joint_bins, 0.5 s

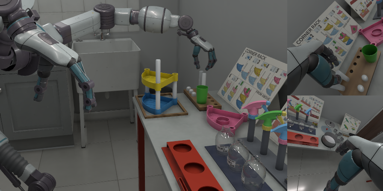R joints 106 65 -33 125 -105 105 -132, 615 -322 358, 0 0 -100, 100 0 0, 119, tips 21 -14 152, 30 130 154, 6 130 155. L joints -16 108 39 67 119 -49 -23, 779 742 173, 0 -1 -100, -99 10 0, 31, tips 22 -32 153, 34 -83 155, 9 -83 154. Torso joints 320. Base. Camera 1031 -910 624, -32 88 -35, 94 34 -1

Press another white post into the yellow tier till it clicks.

128 128 128 128 128 128 128 255 128 128 128 128 128 128 128 128 128 123 129 129 124 132 131 124 66 128 128 128 128 128 128 128 128 128 128 128 128 128
